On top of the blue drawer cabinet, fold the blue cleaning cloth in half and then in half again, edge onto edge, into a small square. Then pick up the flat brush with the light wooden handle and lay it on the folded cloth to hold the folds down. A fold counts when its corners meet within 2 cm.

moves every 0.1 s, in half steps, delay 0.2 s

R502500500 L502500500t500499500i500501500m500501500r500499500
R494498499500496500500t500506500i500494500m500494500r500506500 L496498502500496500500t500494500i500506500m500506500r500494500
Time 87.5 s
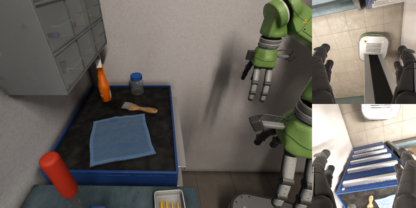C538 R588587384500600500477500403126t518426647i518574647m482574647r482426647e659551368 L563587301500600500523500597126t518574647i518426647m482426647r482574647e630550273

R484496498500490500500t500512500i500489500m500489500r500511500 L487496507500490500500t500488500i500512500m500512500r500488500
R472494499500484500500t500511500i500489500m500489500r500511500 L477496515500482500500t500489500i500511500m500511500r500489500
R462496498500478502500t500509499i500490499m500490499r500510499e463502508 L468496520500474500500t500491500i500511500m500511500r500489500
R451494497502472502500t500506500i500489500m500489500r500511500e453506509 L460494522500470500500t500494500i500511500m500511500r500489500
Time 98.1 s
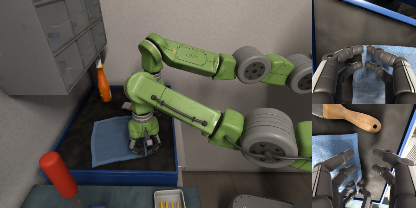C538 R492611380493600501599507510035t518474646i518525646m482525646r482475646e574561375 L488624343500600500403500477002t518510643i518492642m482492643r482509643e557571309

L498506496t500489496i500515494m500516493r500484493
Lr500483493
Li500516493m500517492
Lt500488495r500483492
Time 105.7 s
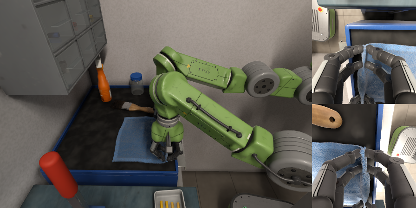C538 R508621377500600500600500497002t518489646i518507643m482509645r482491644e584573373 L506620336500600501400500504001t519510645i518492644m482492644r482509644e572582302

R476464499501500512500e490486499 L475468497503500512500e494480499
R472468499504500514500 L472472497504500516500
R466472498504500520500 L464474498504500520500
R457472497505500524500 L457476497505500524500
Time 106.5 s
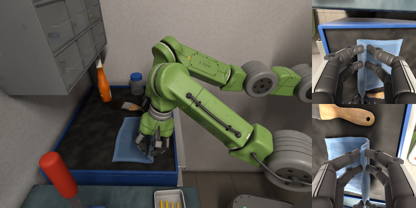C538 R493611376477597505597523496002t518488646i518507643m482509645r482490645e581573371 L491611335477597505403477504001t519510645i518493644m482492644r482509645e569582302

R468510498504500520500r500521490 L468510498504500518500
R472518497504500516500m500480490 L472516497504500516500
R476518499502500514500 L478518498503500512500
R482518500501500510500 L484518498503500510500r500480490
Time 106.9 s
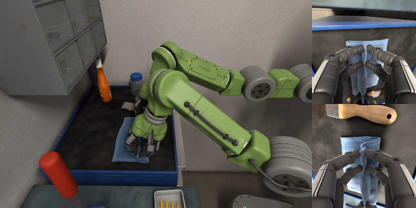C538 R485613376465593507593536497002t518488646i518506643m482509645r482490645e581577371 L483613335465593508407464503001t519510645i518493643m482492644r482509645e569586301

R492510501501500506500 L492510499m500519491
hold
R504498500500500502500 L502498500500500502500
Ri500483492
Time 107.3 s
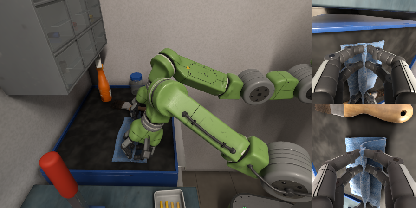C538 R482615376461592507592540497002t518488646i518506643m482509645r482490645e581579371 L480616335461592509408461502001t519510645i518493643m482492644r482510645e570589300

hold
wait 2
R502500502
hold
L502500500
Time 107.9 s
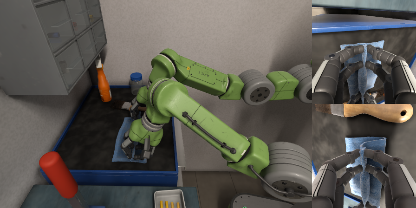C538 R482616376460591507592540497002t518488646i518506643m482509645r482490645e581579371 L480616335460591509408460502001t519510645i518493643m482493644r482510645e570589300

R502498500
hold
hold
R504498498 L496496498
R506498495 L488494497
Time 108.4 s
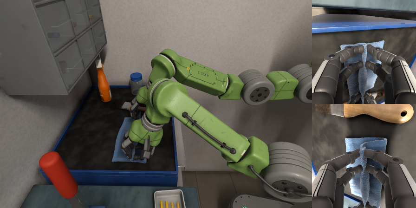C538 R482616376460591507592540497002t518488646i518506643m482509645r482490645e581579371 L480616335460591509408460502001t519510645i518493643m482493644r482510645e570589300

R506498495502500500500
L498498498i500517492m500518491r500480490
Rt500510495i500490496m500487494r500514493 Lt499491496i500510496m500511495r500487494
Rt500499499i500504501m500501500r500500499 Lt499502500i500496501m500497500r500500499
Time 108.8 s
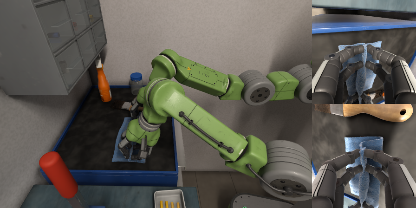C538 R482616376460591508592540497002t518488646i518506643m482509645r482490645e582579370 L478616335461591509408460502001t519510645i518493643m482493644r482510645e568588300

Rt500492500i500514503m500511502r500490501 Lt499510501i500487503m500488502r500510501
Rt500492500i500516503m500512502r500489501 Lt500511501i500485503m500486502r500512502
Rt500493501i500513503m500512502r500489502 Li500488502
Rt500497501i500505501m500505501r500495501 Lt500503501i500495501m500495501r500505501
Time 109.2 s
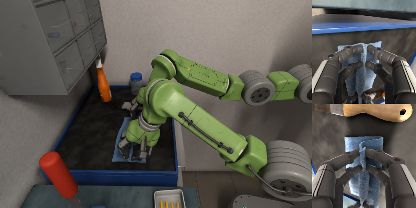C538 R482616376460591508592540497015t518483646i518514645m482514646r482485646e582579370 L478616335460591509408460502014t518517646i518486645m482486645r482515645e568588300

Rm500501500r500499500 Li500499500m500499500r500501500
R502498500i500499500 L502498500t500499500
R494502501t500501500 L494502501
R486506502 L486506500
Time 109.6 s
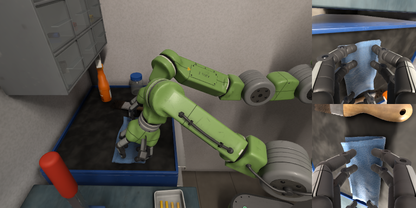C538 R482616376460591508592540497027t518478647i518522647m482522647r482478647e582579370 L478616335460591509408460502027t518522647i518479647m482479646r482521647e568588300

R478506502 L476506501
R472504501 L472504501
R468502500 L468500502
R468496502 L468496500
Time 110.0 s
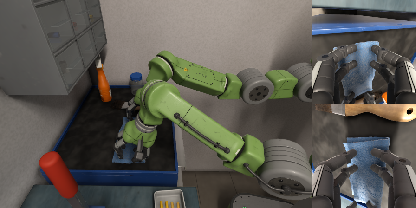C538 R478617376461592508592540497026t518479647i518521647m482522647r482479646e578576370 L474617335461591509408460502026t518521647i518479647m482479646r482521647e565585301

R474480501 L472482499
R482466502 L482468500
R492462499 L492462501
R498468500t500497500i500502500m500502500r500498500 L502464500t500503500i500497500m500497500r500503500
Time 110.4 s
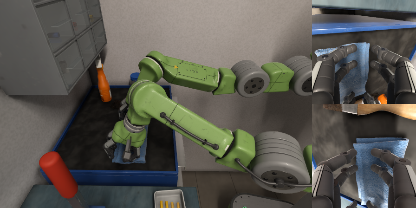C538 R471615376461592508592540497026t518479647i518521647m482522647r482479646e573567370 L467615335461591509408460502026t518521647i518479647m482479646r482521647e560579301

R502478500502494502500t500494500i500506500m500505500r500494500 L519474494t500506500i500494500m500494500r500506500
R504488502506486501500m500505500 L539486488
R506494503508480499500 L562490479
R506494503510474499500 L578486475
